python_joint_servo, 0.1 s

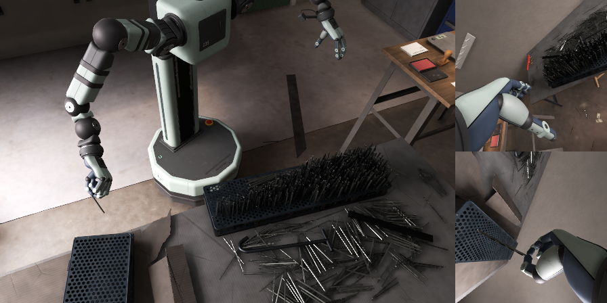R joints 150 46 -70 97 -52 23 -98, 344 -707 277, 22 -77 -60, 96 26 2, 0, tips 15 32 91, 16 45 92, 6 37 57, -8 35 51. L joints 152 41 47 113 60 -8 -23, 504 220 409, 0 0 -100, -100 0 0, 81, tips 13 10 103, 18 -89 104, 3 -89 105, -11 -90 102. Torso joints 622. Base. Camera 987 -880 1161, -42 49 -76, 73 68 4
right.servo_j([2.612, 0.801, -1.229, 1.690, -0.911, 0.401, -1.705])
right.gripper.move(0.000)
right.move_thumb(0.015, 0.032, 0.091)
right.move_index(0.016, 0.045, 0.092)
right.move_middle(0.006, 0.037, 0.057)
right.move_ring(-0.008, 0.035, 0.051)
left.servo_j([2.652, 0.711, 0.829, 1.972, 1.040, -0.134, -0.397])
left.gripper.move(0.081)
left.move_thumb(0.013, 0.010, 0.103)
left.move_index(0.018, -0.089, 0.104)
left.move_middle(0.003, -0.089, 0.105)
left.move_ring(-0.011, -0.090, 0.102)
torso.move(0.622)
base.move(0.000, 0.000, 0.000)

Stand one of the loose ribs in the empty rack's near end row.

right.servo_j([2.576, 0.810, -1.165, 1.655, -0.863, 0.391, -1.675])
right.move_thumb(0.015, 0.035, 0.089)
right.move_index(0.016, 0.041, 0.090)
right.move_middle(0.005, 0.037, 0.057)
left.servo_j([2.651, 0.710, 0.829, 1.970, 1.039, -0.135, -0.397])
